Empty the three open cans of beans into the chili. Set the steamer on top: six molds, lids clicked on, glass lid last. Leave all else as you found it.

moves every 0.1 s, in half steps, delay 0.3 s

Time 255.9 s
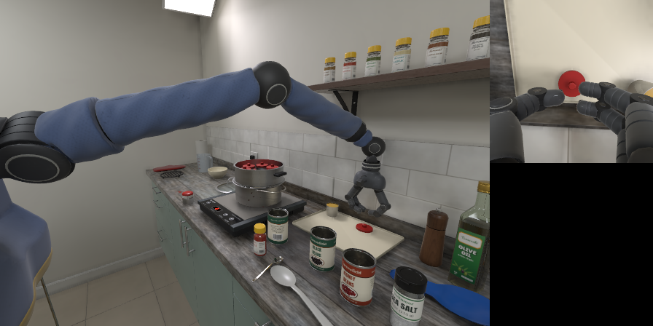C512 R615599449499600499446500584018t500479659i515519660m485519660e510481403

R498498500
hold
hold
hold
hold
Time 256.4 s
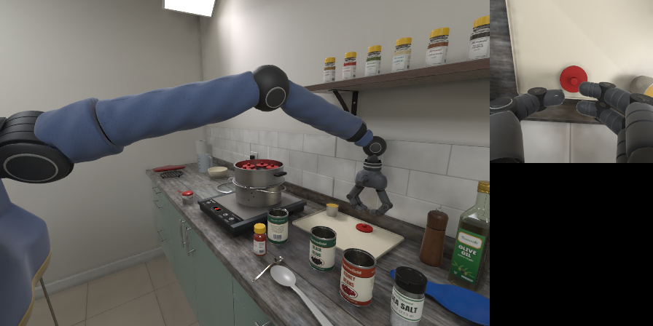C512 R616599450500600500446500584018t500479659i515519660m485519660e510483405

R496496494
R496496494
hold
hold
hold
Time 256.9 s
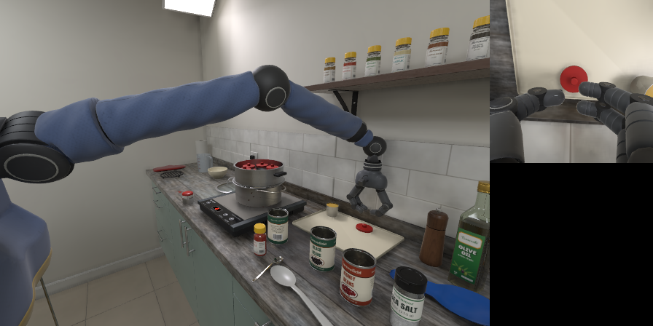C512 R616599449500600499446501584018t500479659i515519660m485519660e510483405

hold
hold
hold
hold
hold
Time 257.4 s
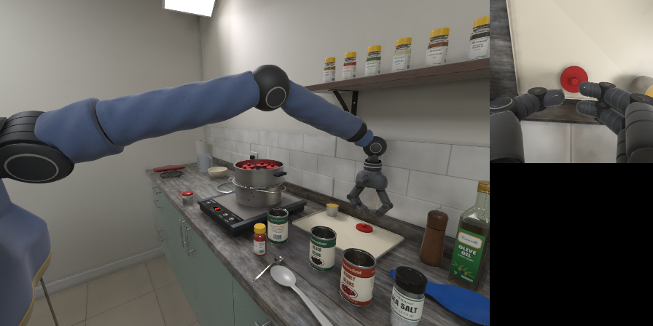C512 R616599449500600500446501584018t500479659i515519660m485519660e510483405

hold
hold
hold
hold
hold
